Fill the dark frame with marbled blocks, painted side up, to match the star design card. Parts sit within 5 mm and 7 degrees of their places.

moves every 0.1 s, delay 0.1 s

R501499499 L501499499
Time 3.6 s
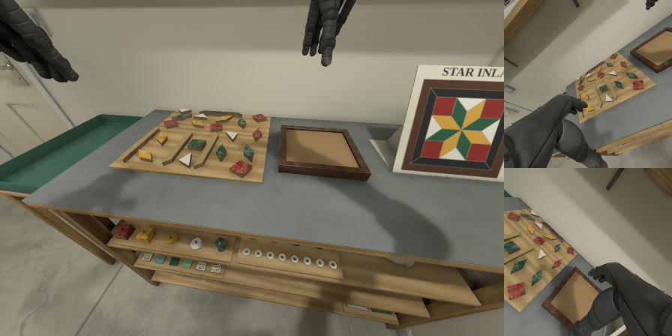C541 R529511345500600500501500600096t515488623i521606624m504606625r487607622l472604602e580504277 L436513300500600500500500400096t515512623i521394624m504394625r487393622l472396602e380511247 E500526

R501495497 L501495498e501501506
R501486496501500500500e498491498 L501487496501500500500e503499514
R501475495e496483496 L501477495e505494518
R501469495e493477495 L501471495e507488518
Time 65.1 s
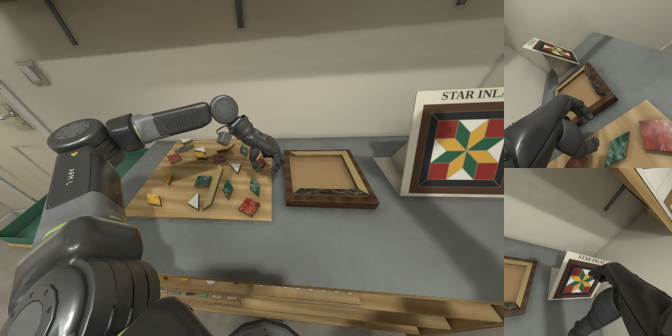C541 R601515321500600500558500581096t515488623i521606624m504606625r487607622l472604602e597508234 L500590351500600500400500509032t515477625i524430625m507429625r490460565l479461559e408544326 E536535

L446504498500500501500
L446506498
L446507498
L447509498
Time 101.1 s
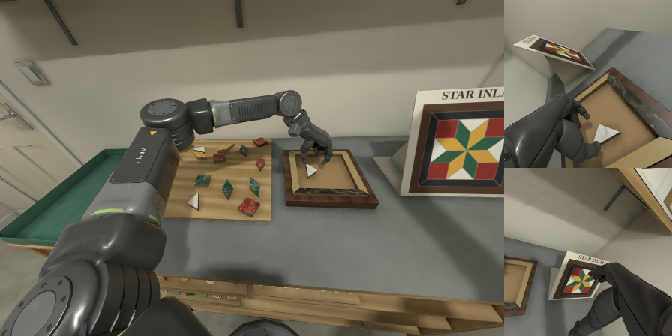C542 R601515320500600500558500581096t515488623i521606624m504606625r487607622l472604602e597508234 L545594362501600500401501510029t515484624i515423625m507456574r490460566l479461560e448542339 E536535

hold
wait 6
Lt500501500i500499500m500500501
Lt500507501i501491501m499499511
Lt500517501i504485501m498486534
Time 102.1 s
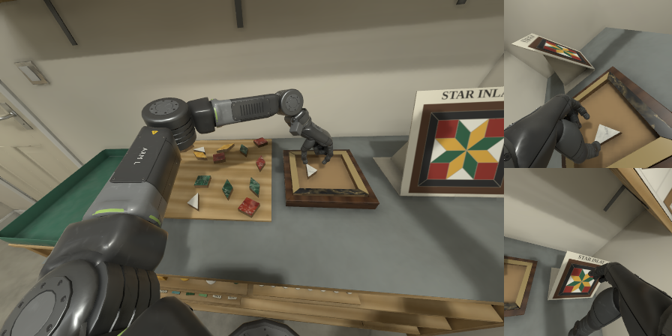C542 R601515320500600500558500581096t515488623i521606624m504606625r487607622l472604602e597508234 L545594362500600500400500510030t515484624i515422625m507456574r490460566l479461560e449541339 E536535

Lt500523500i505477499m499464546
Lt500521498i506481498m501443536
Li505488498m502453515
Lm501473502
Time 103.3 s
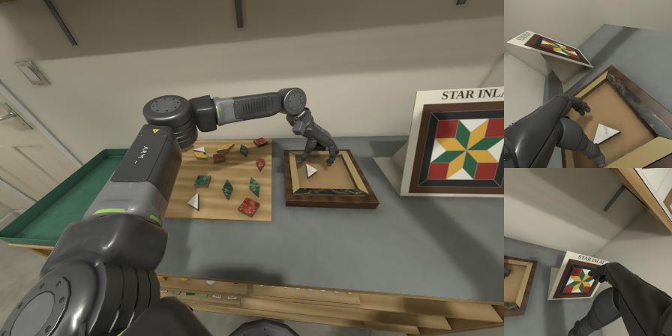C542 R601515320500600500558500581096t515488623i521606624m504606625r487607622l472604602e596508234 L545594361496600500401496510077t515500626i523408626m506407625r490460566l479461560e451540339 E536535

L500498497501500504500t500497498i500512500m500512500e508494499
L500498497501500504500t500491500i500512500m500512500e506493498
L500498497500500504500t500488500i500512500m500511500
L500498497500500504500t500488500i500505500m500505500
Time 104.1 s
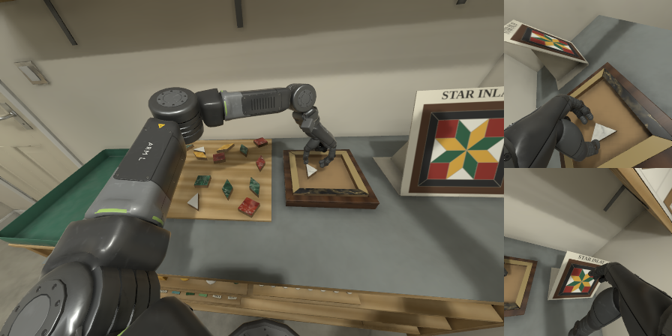C542 R601515320500600500558500581096t515488623i521606624m504606625r487607622l472604602e596508234 L544594360484599501402484510036t515481625i523430626m506430625r490460566l479461560e456536338 E536535

L500499497501500504500l500499500
L500499497501500504500t500495500i500501500m500500499r500499500
L500498498500500504500t500499500i500499500m500499500r501500500l500501500
L499498498500500504500
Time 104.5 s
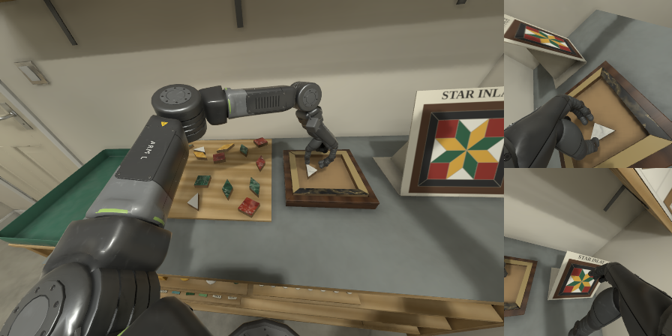C542 R601515320500600500558500581096t515488623i521606624m504606625r487607622l472604602e596508234 L544593359479598503403479510030t515476624i523431625m506431625r490460566l479460560e458535338 E536535

L500499497500500503500
L500499497501500503500r499500500
hold
hold
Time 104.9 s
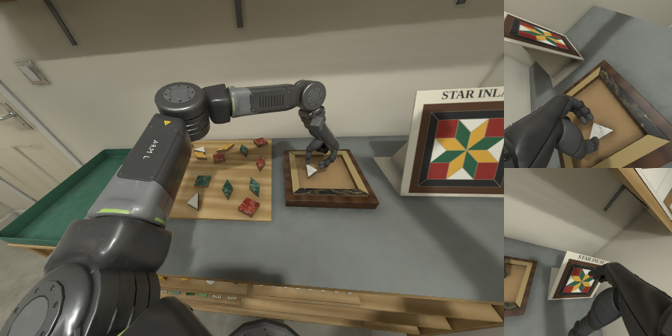C542 R601515320500600500558500581096t515488623i521606624m504606625r487607622l472604602e596508234 L544593359474597503404474510031t515476624i523430625m506431625r490460566l479461560e460534337 E536535

hold
hold
L500504499
L500509499
L499512499
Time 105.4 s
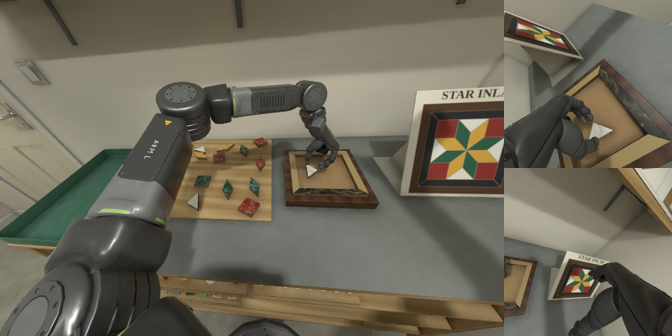C542 R601515320500600500558500581096t515488623i521606624m504606625r487607622l472604602e596508234 L544594359474596503404474509031t515476624i523430625m506431625r490460566l478461560e461534337 E536535

L498511499
L494507499
L491503500e492499500
L489500500
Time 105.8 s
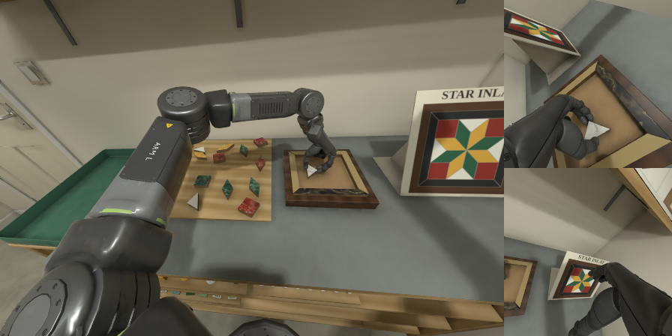C542 R601515320500600500558500581096t515488623i521606624m504606625r487607622l472604602e596508234 L543599359474596503404474509031t515476624i523430625m506431625r490460566l479461560e460536338 E536535

L488498501
L488498501
L488499501
L489499500
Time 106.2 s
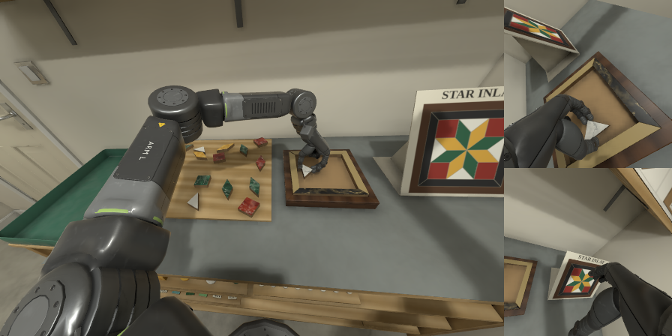C542 R601515320500600500558500581096t515488623i521606624m504606625r487607622l472604602e596508234 L538599359474597503404474509031t515476624i523430625m506431625r490460566l478461560e455536338 E536535

L489499500
L491498500
L493499500
hold
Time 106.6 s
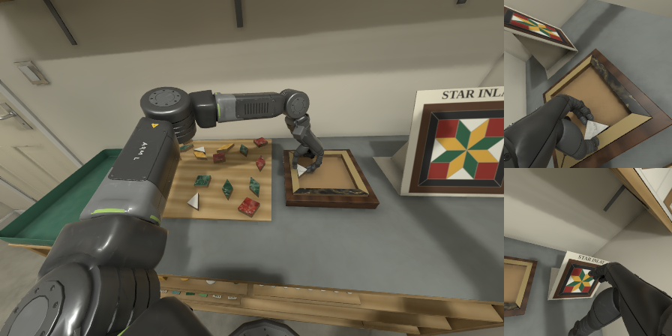C542 R601515320500600500558500581096t515488623i521606624m504606625r487607622l472604602e596508234 L534599360474597503404474509031t515476624i523430625m506431625r490460566l478461560e451536338 E536535

hold
L501499499
L503499499
L503499498
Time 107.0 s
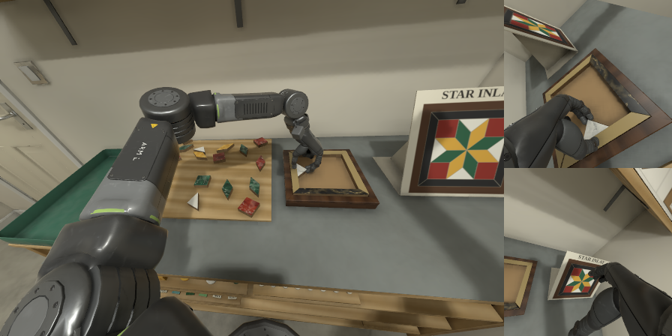C542 R601515320500600500558500581096t515488623i521606624m504606625r487607622l472604602e596508234 L534599360474596503404474509031t515476624i523430625m506430625r490460566l478461560e451536338 E536535

hold
hold
L500498499
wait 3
L500491499
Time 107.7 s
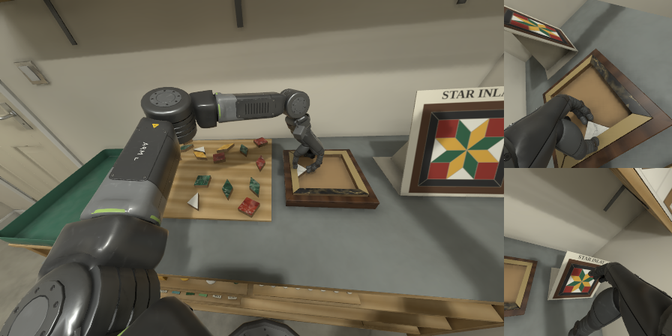C542 R601515320500600500558500581096t515488623i521606624m504606625r487607622l472604602e596508234 L535599360474596503404474509031t515476624i523430625m506430625r490460566l478461560e452536338 E536535

L497484498500501499500t500503500i500497500m500497500
L484480494499504495500t500508500i500492500m500491500e478494498
L467482489499508492500t500508500
L451486485498512490500
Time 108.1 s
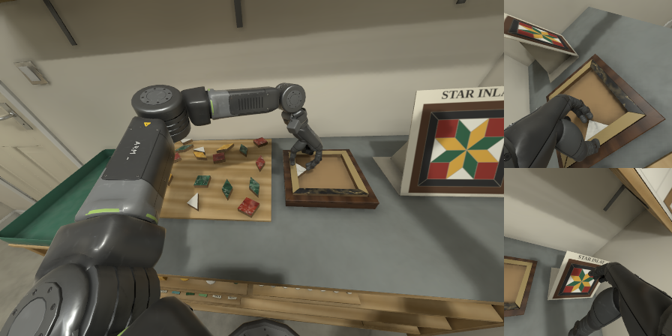C542 R601515320500600500558500581096t515488623i521606624m504606625r487607622l472604602e596508234 L531593359478597503403478513042t515481624i523425625m506424625r490460566l478461560e448535338 E536535

L444491482498514490500
L441495481497515491500
L442497480497515493500
L442499480497514495500e448515478
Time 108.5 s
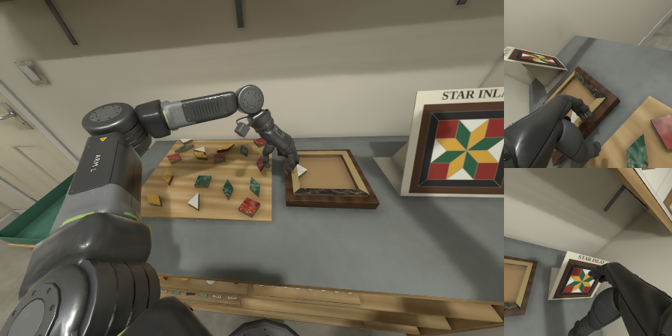C542 R601515320500600500558500581096t515488623i521606624m504606625r487607622l472604602e597508234 L509590352492600504406491532048t515485624i523422625m506421625r490460566l478461560e423540334 E536535

L442500480497514496500
L442501481497514497500
L442502482498513498500
L442504483498512499500
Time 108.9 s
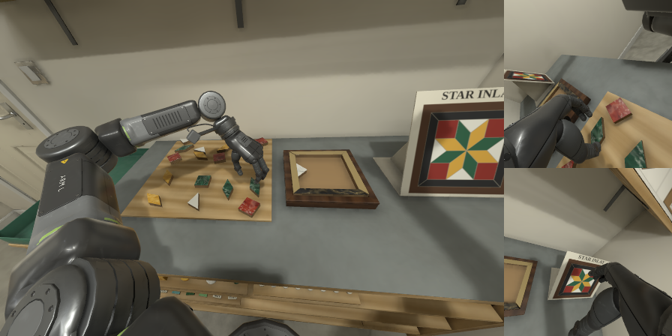C541 R601515321500600500558500581096t515488623i521606624m504606625r487607622l472604602e597508234 L487591344499600502413498550048t515485624i523422625m506421625r490460566l478461560e403547323 E536535

L441506483498511500500
L442508484499511500500
L443510485499510501500
L449510488499508501500
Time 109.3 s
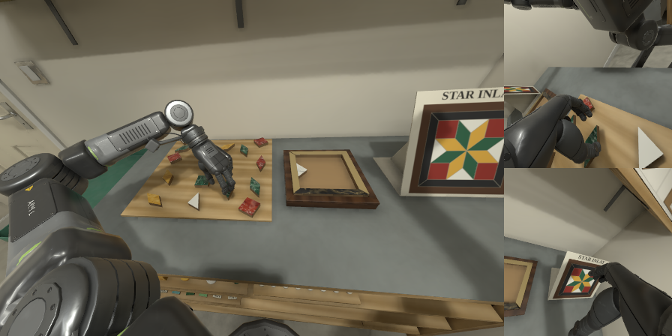C541 R601515321500600500558500581096t515488623i521606624m504606625r487607622l472604602e597508234 L463594338501600501422500563048t515485624i523422625m506421625r490460566l478461560e389554310 E536535

L455510490499506501500e483513473
L467508493e490512480
L478506495500502501500
L490501497
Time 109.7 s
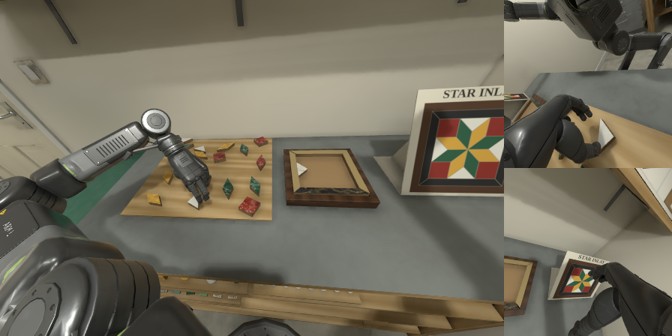C542 R601514320500600500558500581096t515488623i521606624m504606625r487607622l472604602e597508234 L447597335501600500426501568048t515485624i523422625m506421625r490460566l478461560e381559299 E536535

L497500498
L500499499
hold
hold
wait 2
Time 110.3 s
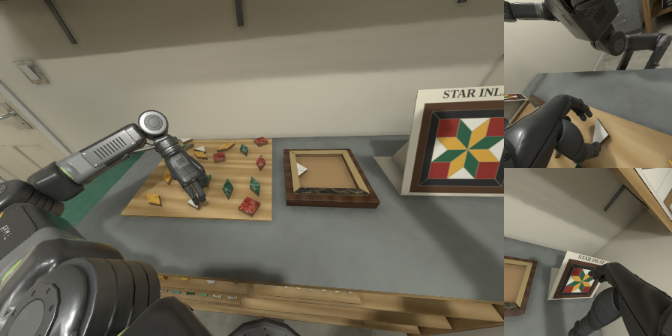C542 R601514320500600500558500581096t515488623i521606624m504606625r487607622l472604602e597508234 L445598334500600500427500568048t515485624i523422625m506421625r490460566l478461560e380559297 E536535

L498502497
L496505494500501500500
L495510493
L495513494500501500500
L497513496
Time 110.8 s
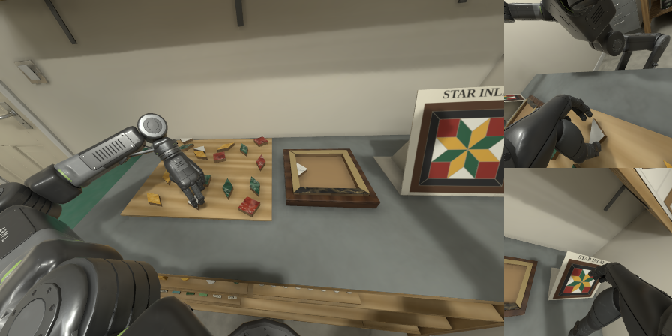C542 R601514320500600500558500581096t515488623i521606624m504606625r487607622l472604602e597508234 L444600333500600500428500569048t515485624i523422625m506421625r490460566l478461560e379560295 E536535

L499509498
L501504499
L501501499
hold
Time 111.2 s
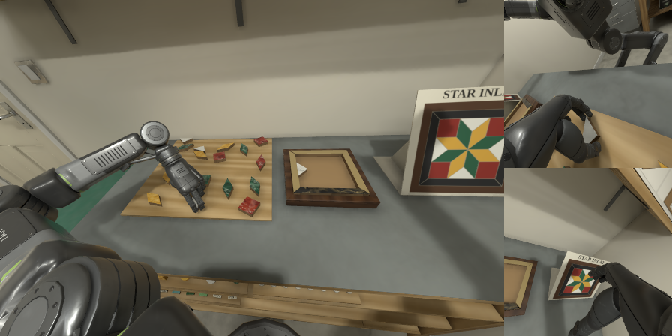C542 R601514320500600500558500581096t515488623i521606624m504606625r487607622l472604602e597508234 L443604332500600500428500569048t515485624i523422625m506421625r490460566l478461560e379560294 E536535

L500499499t500496500i500503500m500503500
Lt500493500i500505500m500505500
Li500505500m500505500
Lt500496500i500505500m500505500
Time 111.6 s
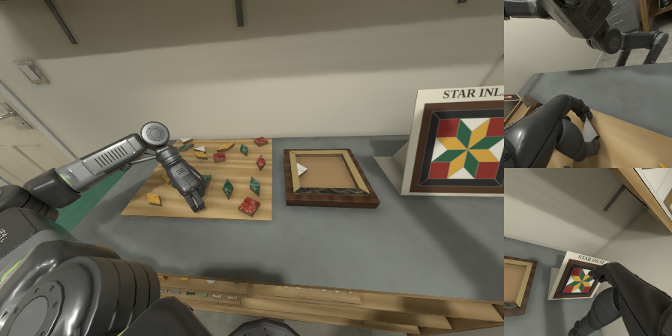C542 R601514320500600500558500581096t515488623i521606624m504606625r487607622l472604602e597508234 L443605332500600500428500569040t515480624i523426625m506425625r490460566l478461560e379560294 E536535

Lt500501500i500504500m500502500
Lt500496499i500501499m500502499
Lt500490498i500502499m500503499r500500497l501499498
Lt501486497i500503499m500505498
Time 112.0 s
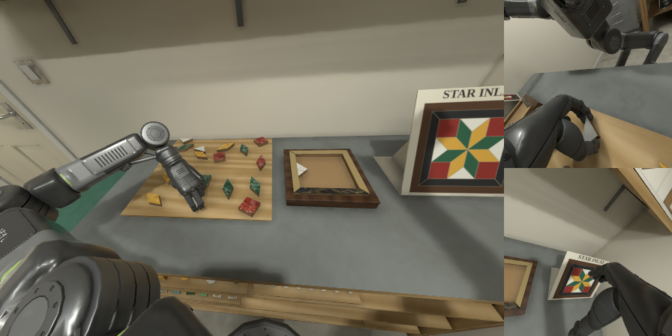C542 R601514320500600500558500581096t515488623i521606624m504606625r487607622l472604602e597508234 L443605332500600500428500569036t515479624i524429625m506427625r490460566l479461559e379560294 E536535

L500498499t501489498i499504500r500500497l501499497
L500494499t500490498i499506499m500507498r500500497
L500489499m500508498l500500498
L501487499r500500497l500500498
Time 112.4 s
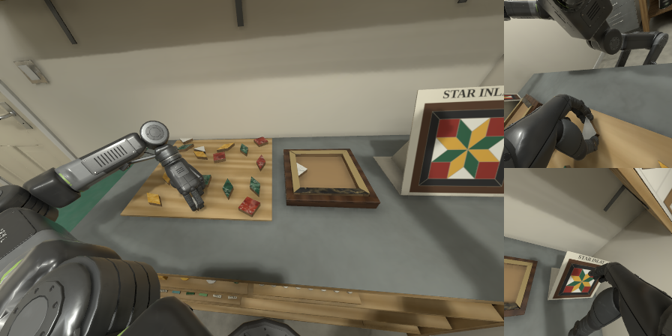C542 R601514320500600500558500581096t515488623i521606624m504606625r487607622l472604602e597508234 L443603332500600500428500569031t515475624i524431625m505427625r490460562l479460556e379560294 E536535

L501488498t501490498m501508498l500500498
L500492498r500499497l500499498
L500496499
Lr500499498l500499498
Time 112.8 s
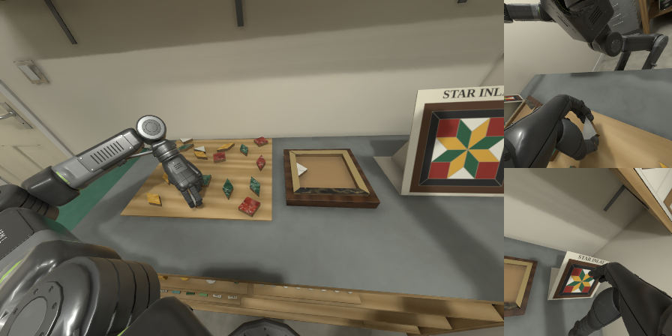C542 R601514320500600500558500581096t515488623i521606624m504606625r487607622l472604602e597508234 L443600332500600500428500569031t516475624i524432625m506428625r490459559l478460553e379560295 E536535

hold
hold
Lt500489498r500499499l500499499
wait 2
L504493500500499500500r500499499
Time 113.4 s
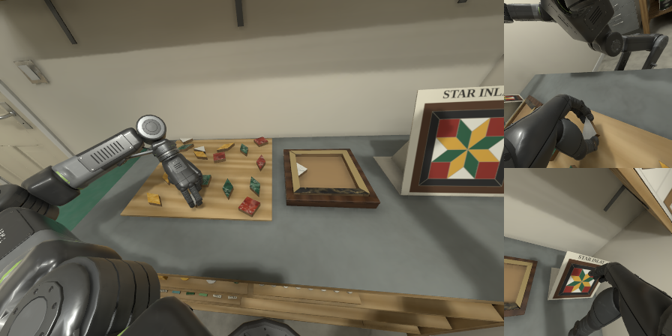C542 R601514320500600500558500581096t515488623i521606624m504606625r487607622l472604602e597508234 L443600332500600500428500569031t515475624i524432625m506427625r490458557l478458551e379560295 E536535

L510487502500497500500
L523485505500493500500
L536486509500489500500
L547487513500485500500
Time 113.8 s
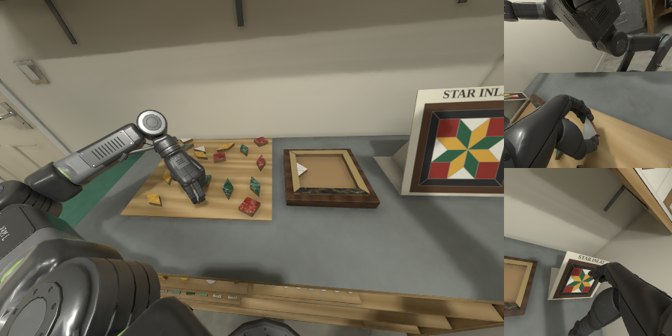C542 R601514320500600500558500581096t515488623i521606624m504606625r487607622l472604602e597508234 L447596334500600500425500566031t515475624i524432625m506427625r490457556l478458551e381559298 E536535

L553487516501483500500
L556489517501481500500
L557490517500480500500
L556492517500480499500e525484529
